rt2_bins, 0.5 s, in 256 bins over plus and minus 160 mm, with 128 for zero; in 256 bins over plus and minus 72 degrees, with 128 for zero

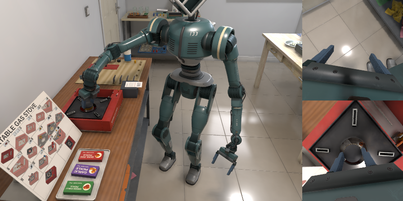R 589 -349 911, -1 -33 -95, -100 5 0, 52. L 224 370 467, 51 -17 -84, -35 -94 -2, 110. Base. Camera 1318 547 1618, -71 -46 -53, -54 84 -1

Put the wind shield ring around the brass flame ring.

0 128 128 133 128 128 128 99 128 128 128 128 128 128 0 128 128 128
